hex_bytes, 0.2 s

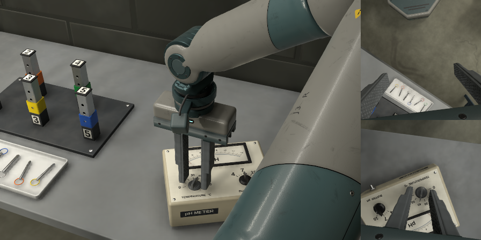R 8 632 609, -1 100 -1, -91 0 41, 32. L -403 358 453, 0 100 0, -92 0 -38, 128. Camera 726, -2 63 78, 100 3 0

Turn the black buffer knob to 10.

7B478F7367FF7F46F9C01800800800800800800000
